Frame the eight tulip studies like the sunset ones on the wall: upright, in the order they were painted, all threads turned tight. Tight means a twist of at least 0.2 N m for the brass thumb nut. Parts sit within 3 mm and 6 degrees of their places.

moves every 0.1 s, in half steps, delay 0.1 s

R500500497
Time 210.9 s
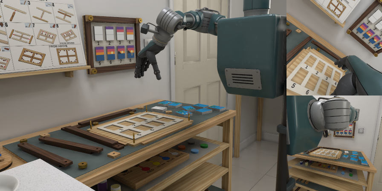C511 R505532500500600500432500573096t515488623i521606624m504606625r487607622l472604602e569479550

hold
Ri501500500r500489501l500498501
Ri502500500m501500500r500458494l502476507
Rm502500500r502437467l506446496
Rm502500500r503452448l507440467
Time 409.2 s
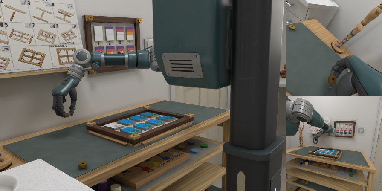C511 R428564493499600500441500419018t515530625i523563625m506563625r490542556l478542551e520516521

R516512501499486498500
hold
hold
hold
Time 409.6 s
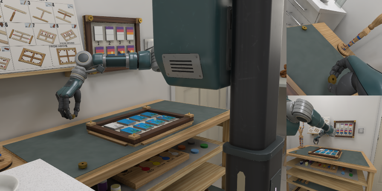C511 R431566494500600499449499414018t515530624i523563625m506563625r490543556l478542551e521517522

hold
hold
R499500496
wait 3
B500496500
B499486500
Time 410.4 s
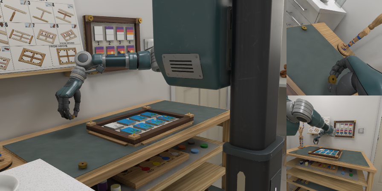C511 R431566494500600499449500414018t515530624i523563625m506563625r490543556l478542551e521517522

B498473500
R504498502 B498462499
B498457499
B498460499
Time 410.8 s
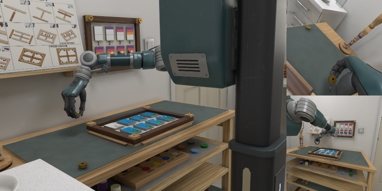C511 R437566500500600500449500414018t515530624i523563625m506563625r490543556l478542551e528517528

B498471500
B499486500
hold
hold
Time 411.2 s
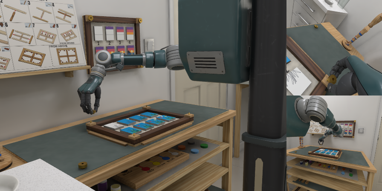C511 R448566511500600499448499414018t515530624i523563625m506563625r490543556l478542551e537517537

hold
hold
hold
hold
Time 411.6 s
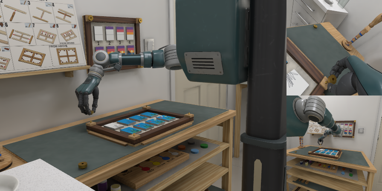C511 R446566509500600500449500414018t515530624i523563625m506563625r490543556l478542551e537517537

hold
hold
R495510494
R492522493502500499500
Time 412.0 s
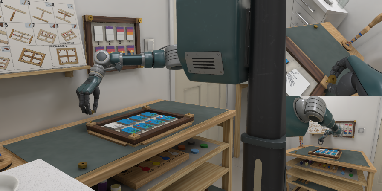C511 R446566509500600499449500414018t515530624i523563625m506563625r490543556l478542551e537517537

R492528493
R498522497
R500512497t501511497i500496500m500494498
hold
